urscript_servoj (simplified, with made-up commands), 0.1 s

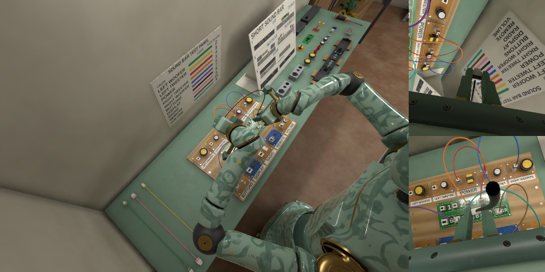R joints 107 25 -78 106 102 -111 105, 582 -54 191, 51 8 -86, 17 -99 0, 17. L joints 97 36 -61 112 79 -100 30, 638 118 274, 78 -22 -59, 61 47 64, 17. Torso joints 198. Base. Camera 357 392 869, 40 -28 -87, -66 -75 -6
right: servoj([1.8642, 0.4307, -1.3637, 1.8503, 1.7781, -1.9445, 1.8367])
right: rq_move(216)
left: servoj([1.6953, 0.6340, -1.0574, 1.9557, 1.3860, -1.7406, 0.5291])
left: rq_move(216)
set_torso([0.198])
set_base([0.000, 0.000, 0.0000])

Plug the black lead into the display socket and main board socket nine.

right: servoj([1.8373, 0.5024, -1.3646, 1.9126, 1.7614, -1.9309, 1.8228])
right: rq_move(255)
left: servoj([1.6919, 0.6080, -1.1177, 1.9620, 1.4988, -1.8891, 1.0287])
left: rq_move(255)
